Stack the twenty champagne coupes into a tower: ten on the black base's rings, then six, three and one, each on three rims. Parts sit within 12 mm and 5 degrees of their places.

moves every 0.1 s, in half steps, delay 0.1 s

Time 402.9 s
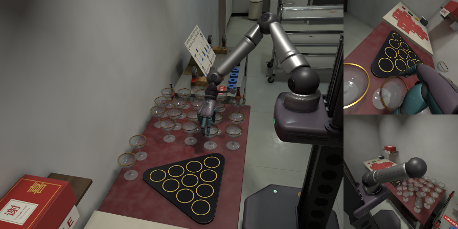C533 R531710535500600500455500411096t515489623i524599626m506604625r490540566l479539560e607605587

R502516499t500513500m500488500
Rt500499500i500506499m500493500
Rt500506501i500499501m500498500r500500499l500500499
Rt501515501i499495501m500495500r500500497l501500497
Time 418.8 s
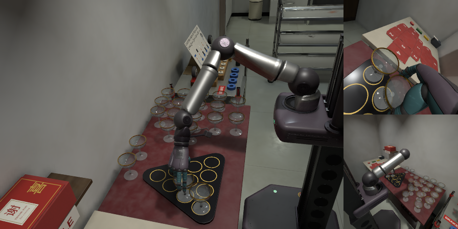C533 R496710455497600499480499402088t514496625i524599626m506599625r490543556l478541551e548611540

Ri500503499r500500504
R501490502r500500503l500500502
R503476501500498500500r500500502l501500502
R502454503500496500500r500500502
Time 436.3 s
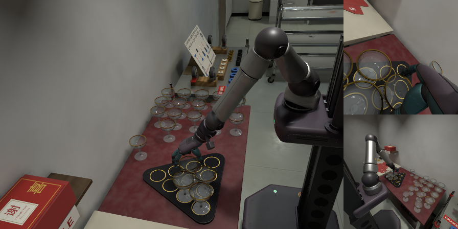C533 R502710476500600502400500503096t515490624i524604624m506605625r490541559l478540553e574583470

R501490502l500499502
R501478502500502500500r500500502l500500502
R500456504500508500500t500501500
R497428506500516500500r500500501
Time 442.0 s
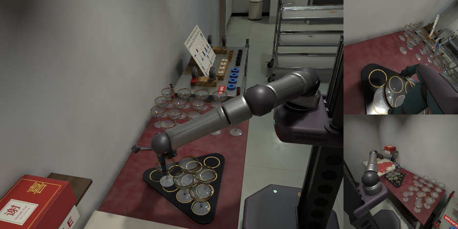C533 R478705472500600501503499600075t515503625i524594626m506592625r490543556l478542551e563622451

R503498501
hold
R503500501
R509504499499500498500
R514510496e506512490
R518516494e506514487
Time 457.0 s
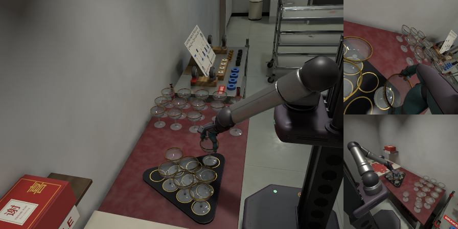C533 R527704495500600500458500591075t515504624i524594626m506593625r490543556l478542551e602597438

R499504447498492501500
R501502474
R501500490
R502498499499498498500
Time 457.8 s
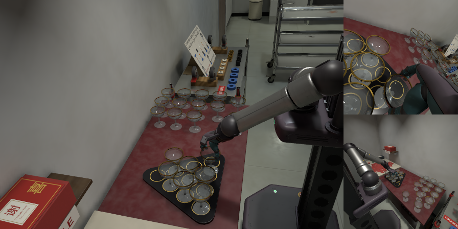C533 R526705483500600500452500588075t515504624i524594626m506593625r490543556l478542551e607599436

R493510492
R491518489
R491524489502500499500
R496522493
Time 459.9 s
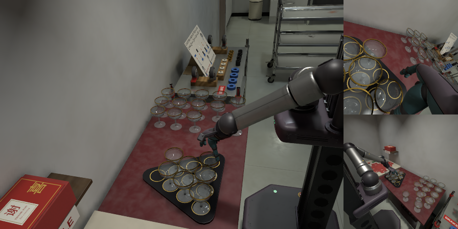C533 R526700484500600501459499591096t515489623i524604625m506605625r490541565l478539559e609598436

R565496612500524500500t500502501i500498501m500499500
R571504618500522500500t500509502i500495501m500495500r500500498l501500499
R572508620500522500500t500503501i500498501m500498500r500501500l501500500
R572510620500522500500t500511502i500495501m500494500r500500498l500500498
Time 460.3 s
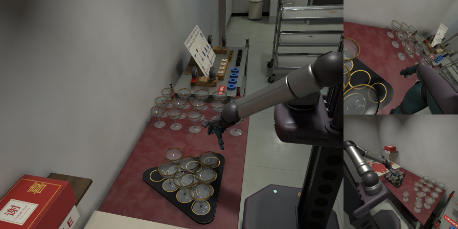C533 R536698500500600500471500596096t515491624i524601626m506603625r490540566l479539559e608594439

R573510622500524500500t500501500i500505499m500499500r500500501l500500501
R575510621500524500500t500496499i500504499m500501500
R575510621500524500500i500507498
R575512618501522502500i500503499
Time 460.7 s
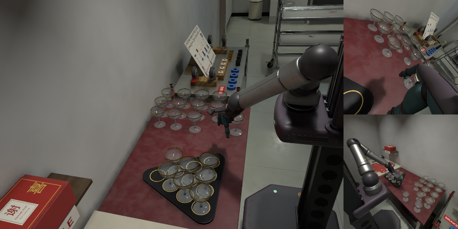C533 R547700520500600500484500599088t515497625i523598627m506600625r490540565l479539559e599590445

R574512619501522502500
R575514618501524502500
R572514616500524500500
R570514609500524500500
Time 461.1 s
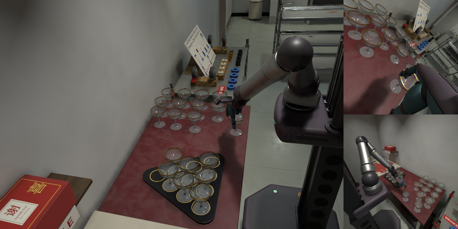C533 R559702539500600500496500600094t515492624i523599626m506602625r490540566l479539560e585586456

R560514592500520500500
R545512569500516500500
R529510541500512500500
R515506521
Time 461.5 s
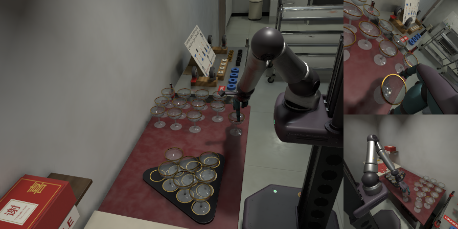C533 R569705555500600499508501600094t515492624i523599626m506602625r490540566l479539560e571584473

hold
hold
hold
R503514501
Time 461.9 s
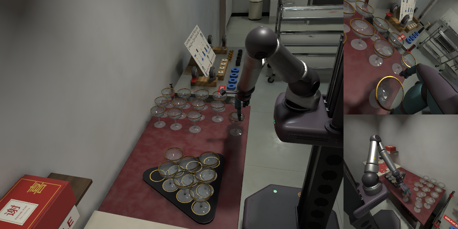C533 R571705558500600500512500599094t515492624i523599626m506602625r490540566l479539560e568584476

R503528501
R503540501
R501540502t500506500i500500499m500494500
R503532501t500512500i500494499m500488500
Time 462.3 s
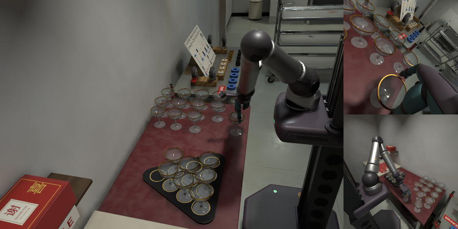C533 R571710558500600500512500599093t515492624i523599627m506602625r490540566l479539560e565587478

R504520502t500511500m500488500
R503510501t500510500m500488500
Rt500502501i500506500m500501500
Rt500509501i500501502m500499500r500500498l500500498
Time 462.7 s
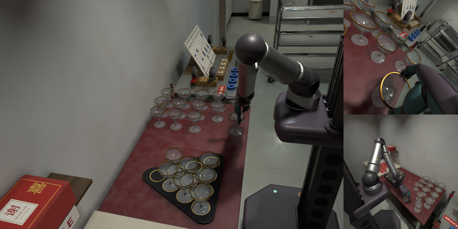C533 R571713558500600500512500599075t515502624i523594625m506589625r490540566l479539560e561590480

Rt501518501i500496502m500495499r500500497l501500497
Ri500491501m500492499
Rt501517499i499489501m500490499r500500497l501501497
R503496501500498500500t501517499m500490499r500500497
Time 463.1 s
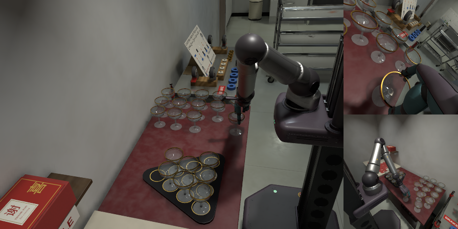C533 R571713558500600500512500599074t515505625i524597627m506590625r490540563l479539557e561590480

R500488500500496500500t501518499m500489499l500500498
R493478492500490500500m500490499r500500497l500500498
R480472482500480500500i500493501l500500498
R463472464500470500500
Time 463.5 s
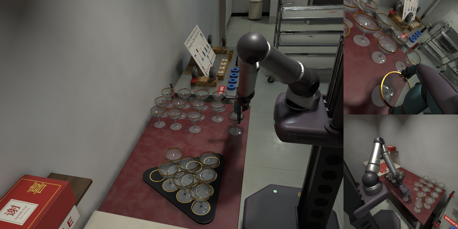C533 R570711557500600500508500600073t515505625i523595626m506590625r490540560l479540554e562589479

R441476446501460502500r500501498l500501498
R427480434501454502500
R420482426501452502500
R418486423500452500500r499501498l500501499
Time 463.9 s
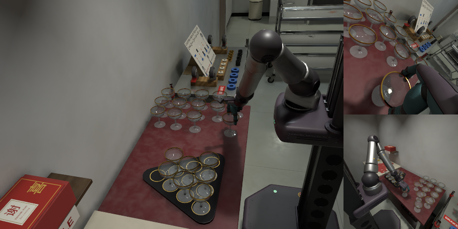C533 R560708548500600500486500599073t515505625i524595626m506590625r490541558l479541552e570585471

R417488421500452500500
R415490422500450500500
R415492422498450501500r500502499
R415492422498450501500
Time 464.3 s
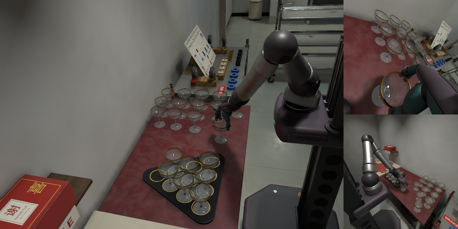C533 R548706537500600501463500593073t515505625i524595626m506590625r490542556l478542551e579584463

R415494422498452501500
R415494422500452500500
R415494422500450500500
R415494422498450501500
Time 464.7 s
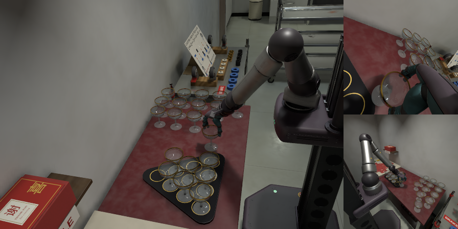C533 R532705522501600500436500577073t515505625i524595626m506590625r490543556l478542551e582582462

R416494424498450501500
R420496426498452501500
R429496433499452503500
R443498445499456503500
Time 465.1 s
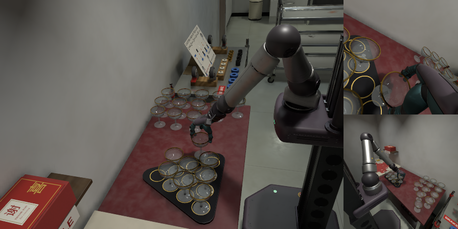C533 R518705510501600500417500556073t515505625i524595626m506590625r490543556l478542551e581580465

R459500461499464503500
R475502477498476501500
R489500488498486501500
hold
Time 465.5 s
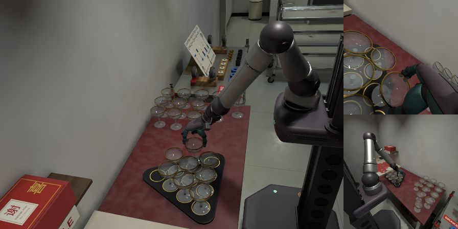C533 R511705503500600500408500538073t515505625i524595626m506590625r490543556l478542551e578579471

hold
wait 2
R501504497500500500500
R499510491502498499500
R497520488
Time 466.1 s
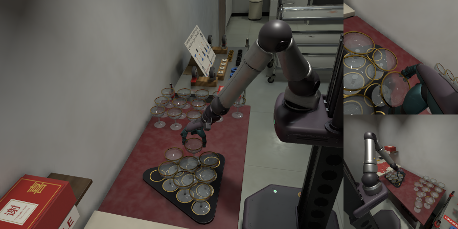C533 R511705503500600500407500537073t515505625i524595626m506590625r490543556l478542551e577579472

R497524488
R499524491500498500500
R500518496t500513500i499495501m500493500
Rt500504500i500498500m500498500
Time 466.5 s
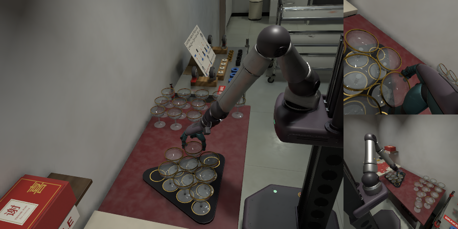C533 R510709500500600501407500536073t515505625i524595626m506590625r490543556l478542551e575582469

Rt500499500i500501500m500501500
Rt500497500i500502500m500503500
Rt500495500m500505500
Rt500489500i500505499m500512500r500498504l500499501
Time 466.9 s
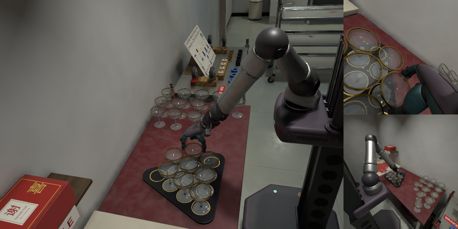C533 R510710500500600501406500535077t515503625i524598626m506591625r490543556l478542551e574583469

Ri500508498m500509500r500499503l501498505
Ri500507498r500498507l500499504
Rt500499500i500503499r500500504l500499503
R503490501i500497501r500499503l500500502
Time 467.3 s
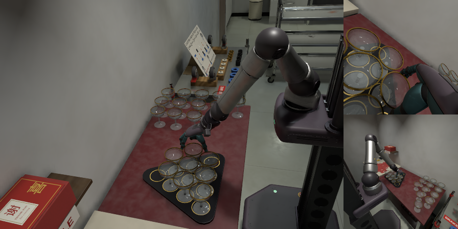C533 R510711500500600501406500535096t515492624i524605624m506602625r490542560l478540555e574583469

R503478501500502500500i500496501r500500502
R504458507500508500500r500500502l500500502
R505436516500514500500r500500502
R504428539500522500500r500500502l500500502
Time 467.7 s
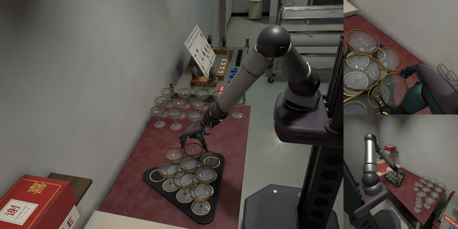C533 R510708500501600501407500536094t515492624i524602625m506602625r490541564l478540557e577581469

R506436570500528500500
R508458602500532500500r500499501l501500501
R510478626500534500500r500499501
R512496636500534500500
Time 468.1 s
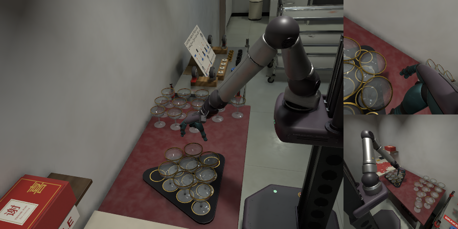C533 R510698509501600500413500549094t515492624i524601625m506602625r490541565l478540559e582575473

R512506641500534500500l500499501
R512512641501534502500
R513516643501534502500
R513518643501534502500
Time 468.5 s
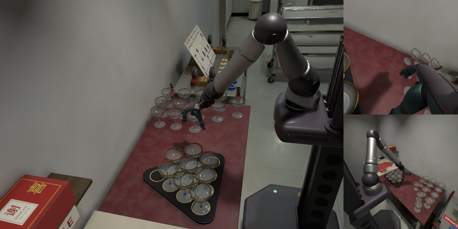C533 R512698532501600500424500565094t515492624i524601625m506602625r490540566l478539560e575576482

R513520643500534500500
R511522639500534500500
R512524632500534500500
R511522611500530500500
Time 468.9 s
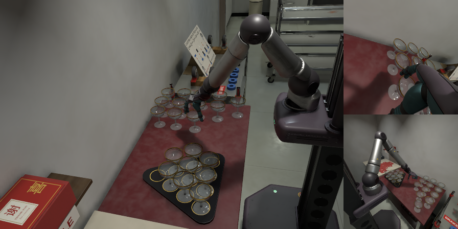C533 R514701555500600500438500579094t515492624i524601625m506602625r490540566l478539560e566579494

R508520581501526502500
R506514550501518502500
hold
R503502510
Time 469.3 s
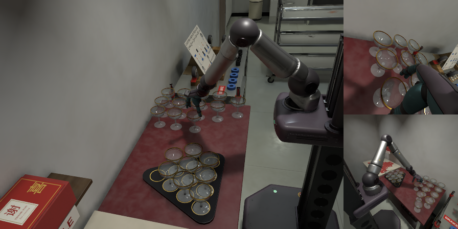C533 R515705570500600500451500587094t515492624i524601625m506602625r490540566l478539560e560584501

hold
hold
hold
R503514501
R503528501
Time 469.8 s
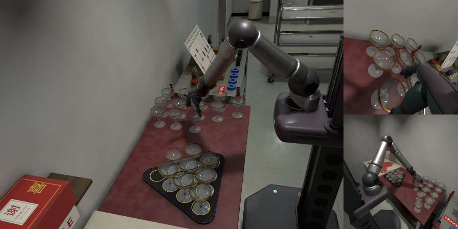C533 R515705572500600500453500588094t515492624i524601625m506602625r490540566l478539560e559585501

R503540501
R500540500t500505500i500494500m500494500
R501530502t500511500i500488500m500488500
R501520502t500511500i500488500m500488500
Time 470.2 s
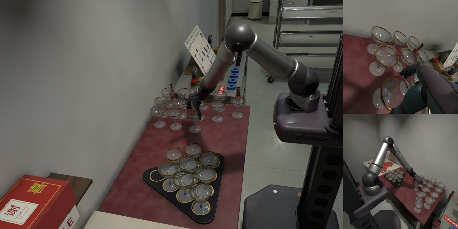C533 R515711572500600500453500588092t515493625i524600625m506601625r490540566l478539560e556588502

Rt500510500i500489500m500488500
Rt500505501i500499501m501500500r500500499l501500499
Rt500514502i499496501m500497500r500500497l501500497
Rt501522502i499493501m500494500
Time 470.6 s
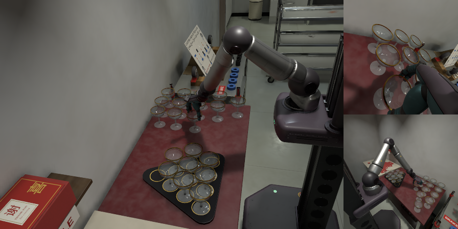C533 R514713572500600500453500588078t515499624i524592625m506591625r490540566l478539560e554590503

Rt501520501i499491501r500500497
R503502501t501520500i499489500m500490499r500500497l501501497
R504496500i499488500r500500497
R503482498r500500497
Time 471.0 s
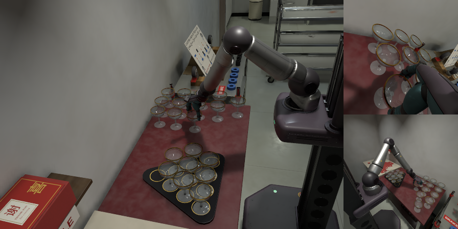C533 R515713572500600500453500588076t515502625i524593626m506592625r490540562l479539556e554590503

R508470482r500500497l500500498
R513460455
R522462422r500501497l500500498
R531468394
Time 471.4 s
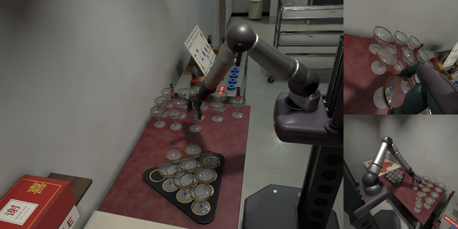C533 R515709569500600500453500588075t515502625i524592625m506592625r490540559l479540553e557587499

R536476375
R539484364r499501499l500501499
R540488361
R540492361
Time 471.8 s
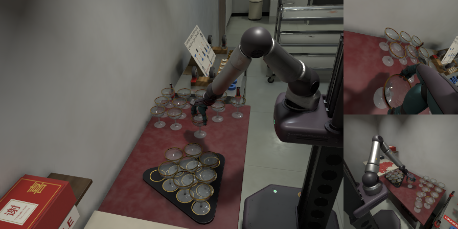C533 R521705547500600500453500588075t515502625i524592625m506592625r490541557l479540552e565585480

R540494361r500502499l500501499e592514375
R540496361
R539498364
R538500370
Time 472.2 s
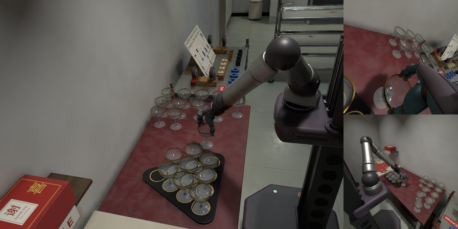C533 R527704524500600500453500588075t515502625i524592625m506592625r490543556l478541551e580587458

R531502390
R525504419
R515504450
R509502476
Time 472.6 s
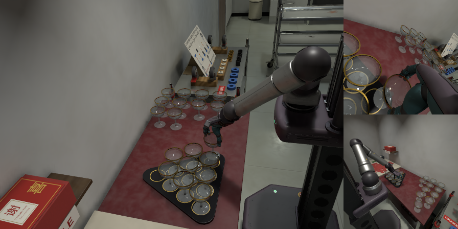C533 R532705506500600501453499588075t515502625i524592625m506592625r490543556l478542551e596591445

R504500491
hold
hold
R496504498499500498500
R492510493501500497500
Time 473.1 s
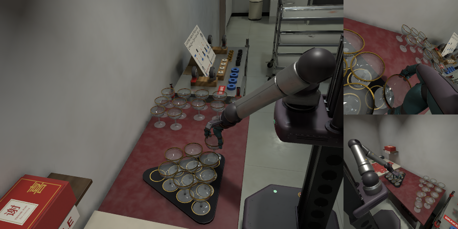C533 R533705504500600500453500588075t515502625i524592625m506592625r490543556l478542551e599592443

R489518493
R492522493501500497500
R495520496
R496518498t501515501i499492501m500493500
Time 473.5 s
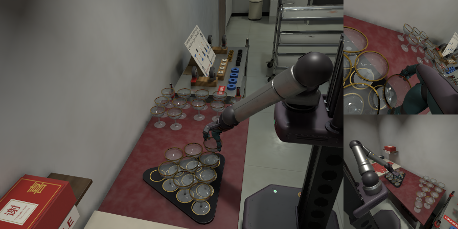C533 R531708503502600501453500588075t515502625i524592625m506592625r490543556l478542551e597594442

R500508500t500505500i500497500m500498500
Rt500499500i500501500m500501500
Rt500497500i500503500m500503500
Rt500495500i500505500m500505500
Rt500489498i499508500m500513500r500498504l500499504
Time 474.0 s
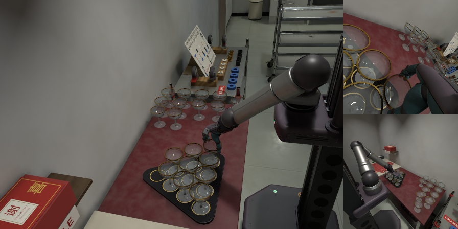C533 R531710503502600501453500588080t515499625i524594625m506593625r490543556l478542551e595596441

R501498502i499505500m500510500r500499504l500499503
Rt500495499i499503500r500498507l501498506
Ri500503500l500500503
Rr500500504l500500503
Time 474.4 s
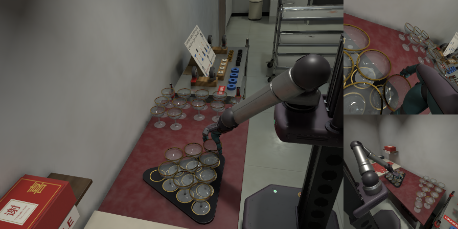C533 R531710503502600501453500588096t515489623i523601625m506604625r490541560l478540554e595596441

Rr500500502l500500502
R501492502r500500502
R503480501
R502462503r500500502l501500501
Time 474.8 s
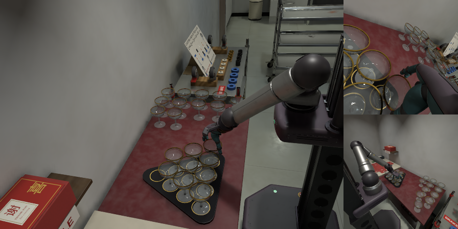C533 R530709503502600501453500588096t515490623i524604625m506605625r490541565l478540558e595596442

R500442507
R491436524500502500500
R478446545501504502500l500499501
R463466572
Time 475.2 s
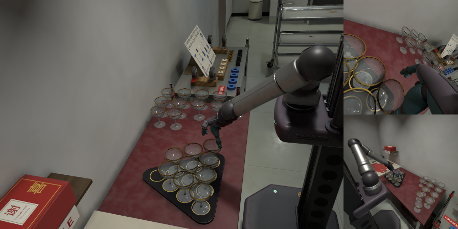C533 R530701504502600501453500588096t515490623i524604625m506605625r490541566l479540559e599591444

R450484596500504500500
R441496613t500502501i500497501m500497500
R439502621500504500500
R438506624
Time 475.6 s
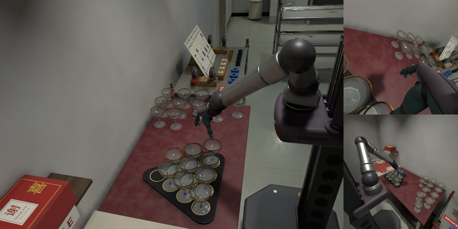C533 R521698520502600501455500589096t515490624i524603625m506603625r490541566l479539560e588587452

R438508624501504502500
R438508624
R438510624499504503500
R439510621
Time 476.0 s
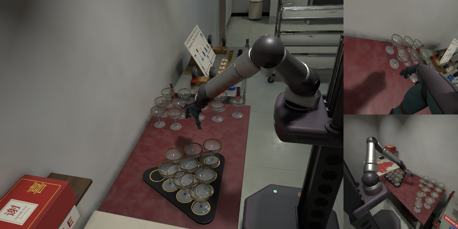C533 R510699540502600501456500590095t515492624i523601626m506602625r490541566l479539560e571588466

R439510621499504503500
R439512621
R438512624
R440514620499504503500
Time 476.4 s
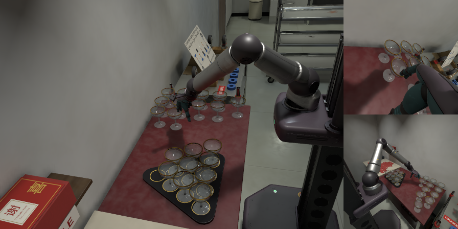C533 R500702560501600500458500591095t515492624i523601626m506602625r490541566l479539560e558591483

R443514614
R453514594
R467514570501502502500
R481510543
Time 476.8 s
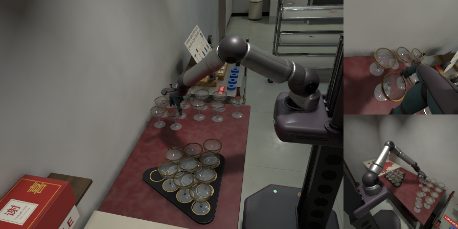C533 R490704577501600500460500592095t515492624i523601626m506602625r490541566l479539560e550597499

R491506521
hold
hold
hold
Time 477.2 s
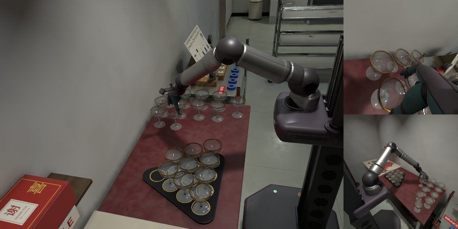C533 R489705581500600500460500592095t515492624i523601626m506602625r490541566l479539560e548600504

R500512500
R500528500
R502538499
R503540501t500506500i500496500m500494500
R503530501t500512500i500489500m500488500
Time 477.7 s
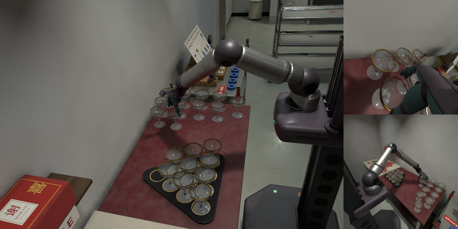C533 R488709581500600500460500592095t515492624i523601626m506602625r490541566l479539560e546602504

R503520501t500511500m500488500
Rt500510499i500491499m500488500
R503504501t500503501i500502500m500499500r500500499
Rt500512502i500499501m500497500r500500497l500501498
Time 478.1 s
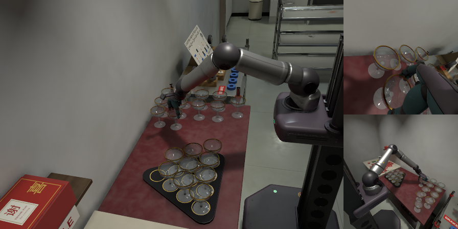C533 R488713581500600501460500592077t515500624i524592625m506592625r490541566l479539560e545605504

Rt500520501i499495501m500493499l501500497
Rt501521500i499492501m500491499r500500497l501501497
Ri499491501m500489500r500500497l501501497
R503492501i500490501m500488500r500500497
